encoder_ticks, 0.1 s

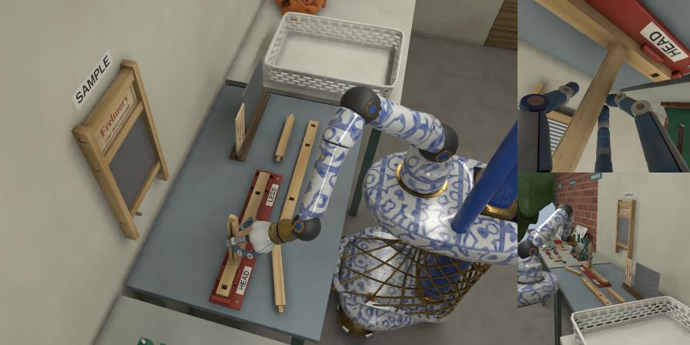R joints -23 48 39 100 -106 55 32, 554 392 137, 77 7 -63, -7 100 2, 33, tips 0 -49 148, 10 6 147, -11 6 147. Torso joints 574. Base. Camera 304 959 1291, 18 -57 -80, -96 -28 -1
1784,2594,2487,3186,843,2672,2416,33,0,-49,148,10,6,147,-11,6,147,574,0,0,2048

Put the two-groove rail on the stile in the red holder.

1780,2590,2490,3190,848,2677,2419,34,0,-50,148,13,5,147,-11,5,147,574,0,0,2048
